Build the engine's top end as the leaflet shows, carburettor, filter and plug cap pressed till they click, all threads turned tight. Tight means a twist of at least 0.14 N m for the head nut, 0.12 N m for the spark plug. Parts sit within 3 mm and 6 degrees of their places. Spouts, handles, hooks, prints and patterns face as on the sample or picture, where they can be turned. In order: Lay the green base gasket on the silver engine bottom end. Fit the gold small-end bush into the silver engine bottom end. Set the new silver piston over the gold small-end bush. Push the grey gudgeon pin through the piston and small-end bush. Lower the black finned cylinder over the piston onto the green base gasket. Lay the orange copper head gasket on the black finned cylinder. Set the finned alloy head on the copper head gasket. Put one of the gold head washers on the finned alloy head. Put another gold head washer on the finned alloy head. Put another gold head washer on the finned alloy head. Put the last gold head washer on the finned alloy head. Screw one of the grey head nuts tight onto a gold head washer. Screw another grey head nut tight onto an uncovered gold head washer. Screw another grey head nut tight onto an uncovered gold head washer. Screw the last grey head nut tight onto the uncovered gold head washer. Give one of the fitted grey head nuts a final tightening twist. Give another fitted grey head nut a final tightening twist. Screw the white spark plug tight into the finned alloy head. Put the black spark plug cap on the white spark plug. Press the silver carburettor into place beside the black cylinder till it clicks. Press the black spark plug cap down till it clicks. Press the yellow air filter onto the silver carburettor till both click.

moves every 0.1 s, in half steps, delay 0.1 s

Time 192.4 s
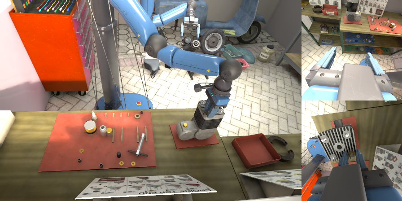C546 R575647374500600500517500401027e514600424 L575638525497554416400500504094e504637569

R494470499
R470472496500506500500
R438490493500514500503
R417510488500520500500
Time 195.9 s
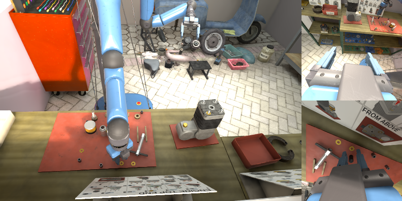C546 R483691338500600500423500437030e469617414 L575638525497554416400500504094e504637569

R500530498
R500524500
R500516500
R500508500
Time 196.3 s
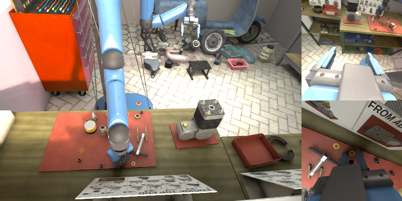C546 R484698337500600500423500437030e469615412 L575638525497554416400500504094e504637569

hold
hold
R500500500498500500470
hold
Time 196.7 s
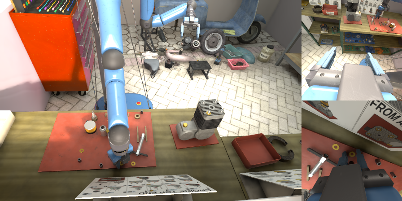C546 R484699337500600500423500437030e469614411 L575638525497554416400500504094e504637569

hold
hold
hold
hold
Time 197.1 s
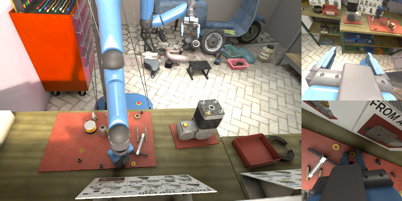C546 R484699337500600500423500437019e469615412 L575638525497554416400500504094e504637569

hold
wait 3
R500482500
R504462503
R529448508
